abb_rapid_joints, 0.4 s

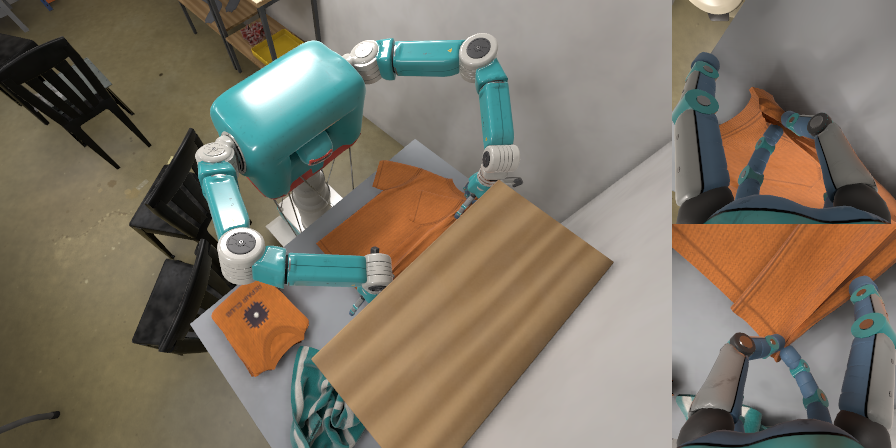R joints 101 44 -94 76 107 -78 50, 556 -170 53, -1 -1 -100, 100 0 -1, 0, tips 0 -8 122, 76 0 122, 0 4 119, -76 0 122. L joints 100 56 -98 81 -72 75 43, 554 264 50, 0 0 -100, 100 2 0, 2, tips 0 6 123, 76 0 122, 0 -10 123, -76 0 122. Torso joints 323. Base. Camera 680 -334 949, -36 23 -90, 65 75 -7
T_ROB_R: MoveAbsJ [101.4,43.6,-94.2,76.0,107.3,-77.6,49.5], vmax, fine, tool0;
T_ROB_R: g_MoveTo 0.0;
T_ROB_R: Set_thumb [0.0,-8.2,121.5];
T_ROB_R: Set_index [76.0,0.0,121.6];
T_ROB_R: Set_middle [0.0,4.2,118.8];
T_ROB_R: Set_ring [-76.0,0.0,121.6];
T_ROB_L: MoveAbsJ [100.3,56.2,-97.8,81.5,-72.2,74.7,42.6], vmax, fine, tool0;
T_ROB_L: g_MoveTo 2.4;
T_ROB_L: Set_thumb [0.0,5.7,122.9];
T_ROB_L: Set_index [75.6,0.0,122.0];
T_ROB_L: Set_middle [0.0,-10.2,122.5];
T_ROB_L: Set_ring [-75.6,0.0,121.6];
Set_torso [322.6];
Set_base [0.0,0.0,0.0];

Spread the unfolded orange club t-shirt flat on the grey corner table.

T_ROB_R: MoveAbsJ [98.4,33.1,-93.4,53.1,107.7,-80.0,37.2], vmax, fine, tool0;
T_ROB_R: Set_thumb [0.0,16.6,102.2];
T_ROB_R: Set_index [76.1,0.0,121.4];
T_ROB_R: Set_middle [0.0,-24.8,91.9];
T_ROB_R: Set_ring [-75.6,0.0,121.7];
T_ROB_L: MoveAbsJ [96.9,46.0,-96.6,60.5,-70.9,76.7,31.9], vmax, fine, tool0;
T_ROB_L: g_MoveTo 0.0;
T_ROB_L: Set_thumb [0.0,-23.0,99.2];
T_ROB_L: Set_index [75.5,0.0,122.1];
T_ROB_L: Set_middle [0.0,26.9,87.7];
T_ROB_L: Set_ring [-75.4,0.0,121.7];
Set_base [-0.2,0.0,0.0];
